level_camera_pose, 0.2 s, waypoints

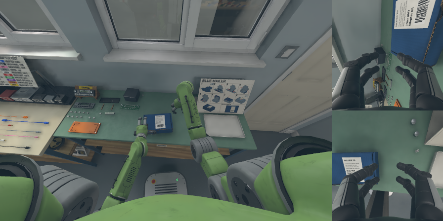R 97 674 457, -1 99 14, 100 0 8, 42, tips 18 -29 147, 18 28 147, -18 28 147, -18 -28 147. L -159 710 378, -7 45 89, 4 89 -45, 40, tips 18 28 147, 18 -28 147, -18 -28 147, -18 28 147. Base. Camera 851, 0 83 56, 100 0 0
R524668364499599514600500508042t500500500i500500500m500500500r500500500 L460677344493545589504589455040t500500500i500500500m500500500r500500500 B500500500

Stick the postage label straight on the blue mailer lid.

R532665361499599514600500508060t500491499i500509500m500510500r500490500 L455673347493534594503594466060t500510500i500490500m500490500r500510500
